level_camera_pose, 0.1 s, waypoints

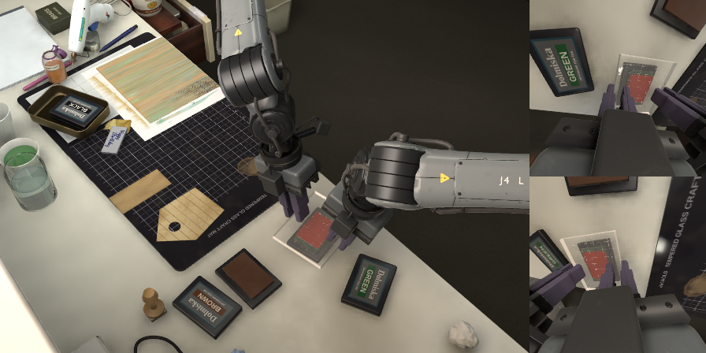R 39 846 633, 19 97 -15, -76 24 61, 15. L 112 847 575, -18 97 15, -76 -23 61, 14. Base. Camera 884, -2 76 64, 100 2 0
R510712408519597485424524561015 L528712394482597515424477561014 B500500500

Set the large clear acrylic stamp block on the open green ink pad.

R511711408520597484424526560013 L527712395481597516424475561012
